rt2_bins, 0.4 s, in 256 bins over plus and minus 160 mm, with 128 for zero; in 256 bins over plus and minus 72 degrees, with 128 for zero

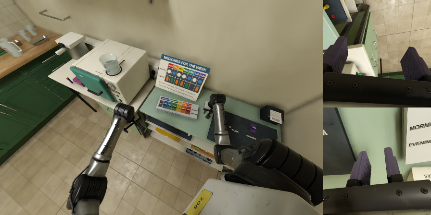R 261 -573 968, 1 -1 -100, 88 48 0, 27. L 512 -76 1077, 0 0 -100, 0 100 0, 94. Base. Camera 209 -45 1713, 37 -34 -87, -67 -74 0

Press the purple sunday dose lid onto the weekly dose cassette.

0 61 88 128 128 128 70 182 128 128 128 128 128 128 0 128 128 128
